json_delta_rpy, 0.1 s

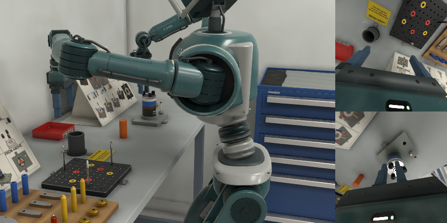R 310 -459 133, 0 0 -100, -61 -79 0, 23. L 483 21 188, 0 0 -100, 0 100 0, 110. Base. Camera 28 1324 570, 10 -95 -28, -99 -10 1

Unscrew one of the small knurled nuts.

{"right": {"position": {"x": 0.1, "y": -0.1, "z": 0.0}, "rotation": {"roll": 0.4, "pitch": 0.3, "yaw": -11.7}}}
